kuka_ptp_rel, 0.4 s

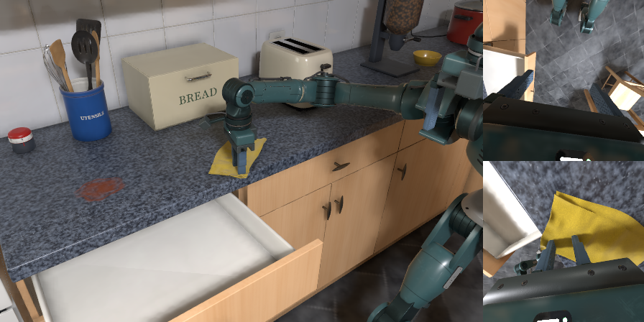R joints 62 72 -48 80 79 -103 -161, 448 -519 924, 0 0 -100, -26 -96 0, 32. L joints 144 6 -102 78 -37 97 -110, 351 -31 1201, 0 0 -100, 0 100 0, 110. Torso joints 332. Camera 949 217 1503, -48 -69 -54, -82 57 -1

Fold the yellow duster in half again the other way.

R: PTP_REL {A1 -0.20, A2 -0.01, A3 0.08, A4 0.92, A5 0.05, A6 0.20, A7 0.92}
R: GRIP(37.3)
